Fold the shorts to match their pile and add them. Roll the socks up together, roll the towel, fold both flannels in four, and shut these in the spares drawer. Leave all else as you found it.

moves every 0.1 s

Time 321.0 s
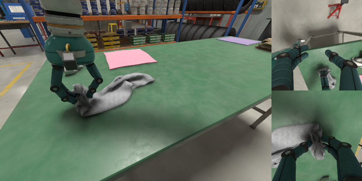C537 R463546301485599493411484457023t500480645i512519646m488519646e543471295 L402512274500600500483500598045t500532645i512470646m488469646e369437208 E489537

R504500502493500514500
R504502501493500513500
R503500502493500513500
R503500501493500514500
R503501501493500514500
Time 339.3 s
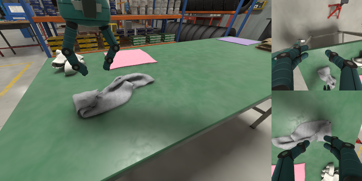C537 R474527308494600497410493457038t500472645i512527647m488527647e551460297 L402512274500600500483500598045t500532645i512470646m488469646e369438208 E489537

R491499495504500492500
R494499498502500495500
hold
R500500500
hold
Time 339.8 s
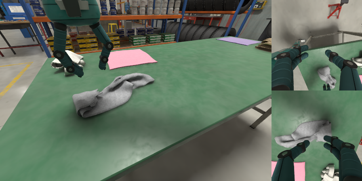C537 R472527307500600500410500457038t500472645i512527647m488527647e544459296 L402512274500600500483500598045t500532645i512470646m488469646e369438208 E489537

Rt500496500i500504500m500504500
R495503498501500500500
R490505495501500499500t500497500
R487507493501500498500e484500496
R487508493501500498500e483501495
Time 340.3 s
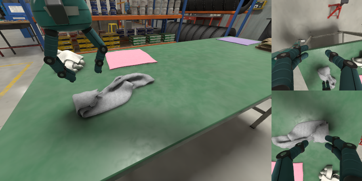C537 R467530305502600501410502457045t500468645i512530647m488530647e539459295 L402512274500600500483500598045t500532645i512470646m488469646e369437208 E489537

R487510494501500498500e483504495
R488511494501500498500
R488512494501500498500
R489512495501500498500
R492513495501500498500
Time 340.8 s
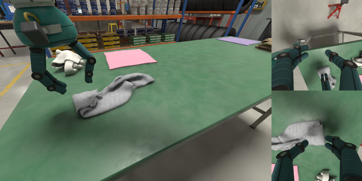C537 R461536302506600503410507457045t500468645i512530647m488530647e530462292 L402511274500600500483500598045t500532645i512470646m488469646e369437208 E489537

R494514497502500498500
R496514499
R499514499500500499500
R500515499
R500515500
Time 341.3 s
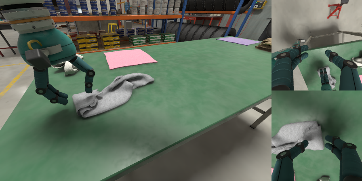C537 R460544301509600504410510457045t500468645i512530647m488531647e526467290 L402512274500600500483500598045t500532645i512470646m488469646e369437208 E489537

R500515500
R500515500
R500513500
R500511500
R500507500
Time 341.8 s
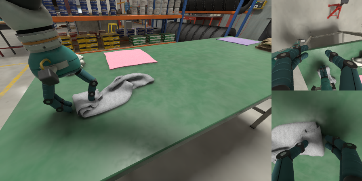C537 R460551301509600504410510457045t500468645i512530647m488530647e525472289 L402512274500600500483500598045t500532645i512470646m488469646e369437208 E489537

hold
hold
hold
R501501500501499500500t500505500i500494500m500494500
R502501501501499499500
R503501502
